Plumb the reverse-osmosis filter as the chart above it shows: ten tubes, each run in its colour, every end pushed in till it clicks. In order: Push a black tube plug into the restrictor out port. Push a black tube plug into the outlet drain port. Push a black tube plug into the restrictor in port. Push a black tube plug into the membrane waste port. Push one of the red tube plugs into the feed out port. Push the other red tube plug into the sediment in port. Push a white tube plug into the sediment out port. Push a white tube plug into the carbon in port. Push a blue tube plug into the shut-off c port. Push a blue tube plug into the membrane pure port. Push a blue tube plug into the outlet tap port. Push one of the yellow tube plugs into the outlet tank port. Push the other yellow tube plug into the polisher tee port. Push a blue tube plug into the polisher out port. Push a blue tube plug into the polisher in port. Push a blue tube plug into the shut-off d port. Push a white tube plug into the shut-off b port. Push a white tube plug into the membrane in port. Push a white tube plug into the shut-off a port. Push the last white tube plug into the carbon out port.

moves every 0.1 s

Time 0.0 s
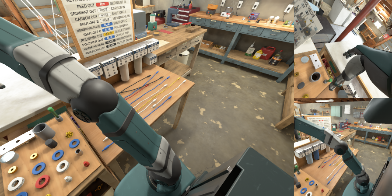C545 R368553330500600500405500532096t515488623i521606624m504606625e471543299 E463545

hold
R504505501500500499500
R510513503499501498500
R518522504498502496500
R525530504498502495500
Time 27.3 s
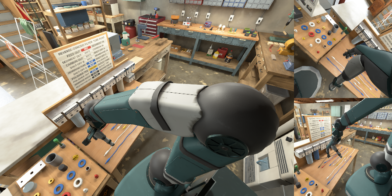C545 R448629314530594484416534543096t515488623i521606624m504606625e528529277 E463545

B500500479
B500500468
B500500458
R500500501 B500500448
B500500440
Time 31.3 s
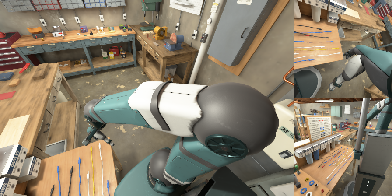C545 R448629314530594484417534543096t515488623i521606624m504606625e528529277 E463545

B531500500
B521500500
B511500500
B503500502
B499500508
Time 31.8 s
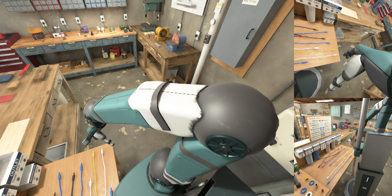C545 R448629314530594484417534543096t515488623i521606624m504606625e528529277 E463545

B499500516
B500500524
B500500531
R500500500 B500500538
B500500545
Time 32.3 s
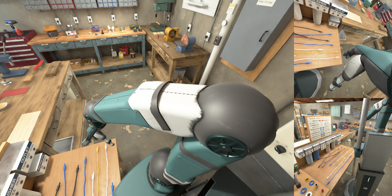C545 R448629314530594484416534543096t515488623i521606624m504606625e528529277 E463545

R500500499 B500500551
B500500557
B500500563
B500500568
B500500573
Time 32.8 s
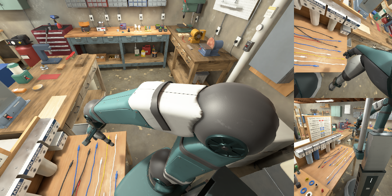C545 R448629314530594484416534543096t515488623i521606624m504606625e528529277 E463545

B500500577
B500500580
B500500583
B500500586
B500500588
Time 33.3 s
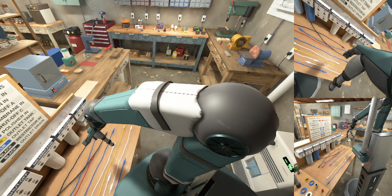C545 R448629314530594484416534543096t515488623i521606624m504606625e528529277 E463545

B500500589
B500500589
B500500589
B500500588
B500500587
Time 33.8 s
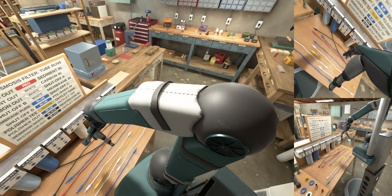C545 R448629314530594484416534543096t515488623i521606624m504606625e528529277 E463545

B500500585
B500500582
B500500578
B500500574
B500500569
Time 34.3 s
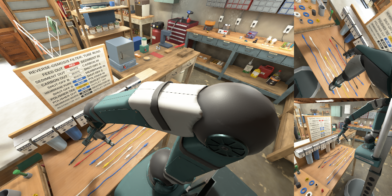C545 R448629314530594484416534543096t515488623i521606624m504606625e528529277 E463545

B500500565
B500500560
B500500553
B500500546
B500500539
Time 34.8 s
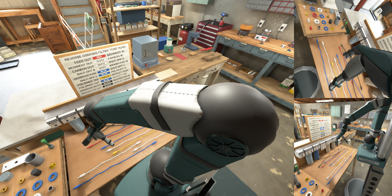C545 R448629314530594484416534543096t515488623i521606624m504606625e528529277 E463545

B500500533
B500500526
B500500518
R500500501 B500500510
hold
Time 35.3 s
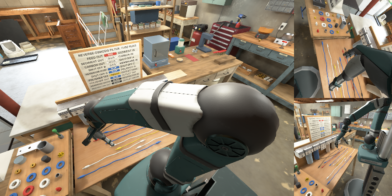C545 R448629314530594484416534543096t515488623i521606624m504606625e528529277 E463545

hold
hold
E505504
E525518
E552536
E572550
